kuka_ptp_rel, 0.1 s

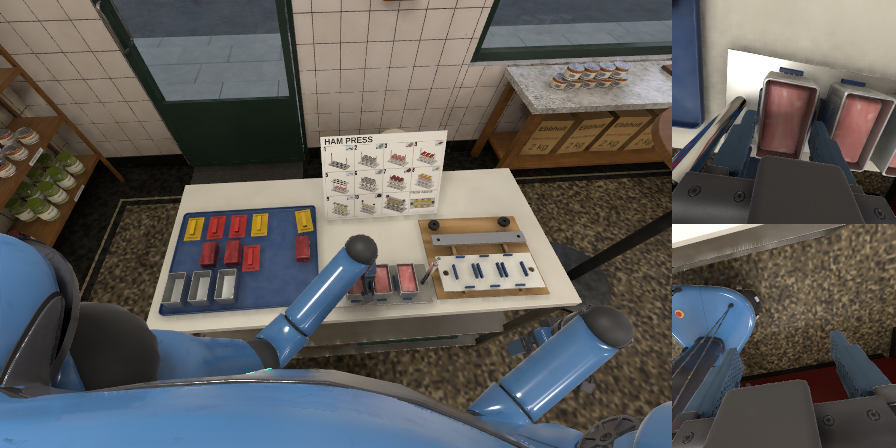R joints 44 -3 113 0 -110 -58, 317 -444 982, 0 0 -100, 23 -97 0, 94. L joints -31 5 96 -4 -97 44, 433 19 940, 10 2 -99, 23 -97 0, 57. Torso joints 831. Base. Camera 99 13 1744, 54 10 -84, 19 -98 0

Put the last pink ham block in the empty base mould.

L: PTP_REL {A1 0.04, A2 0.34, A3 0.03, A4 -0.02, A5 -0.72, A6 -0.10}
